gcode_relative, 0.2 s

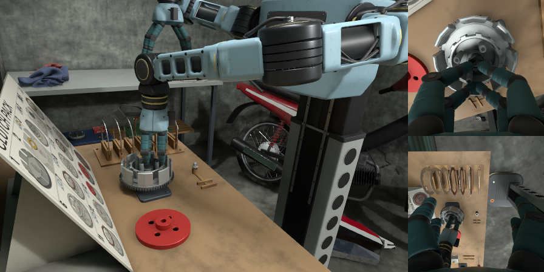R 348 -251 300, 0 0 -100, -100 0 0, 112, tips 19 -66 131, 19 66 131, -19 66 131, -19 -66 131. L 467 -46 70, 1 -1 -100, -44 -90 0, 5, tips 19 10 129, 19 -12 129, -19 -5 130, -19 5 130. Base. Camera 689 562 391, -47 -80 -37, -87 49 6

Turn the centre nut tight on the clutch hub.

T2 G91 G1 X5.8 Y4.5 Z-0.1 A0.1 B0.1 C-22.7 S0.0
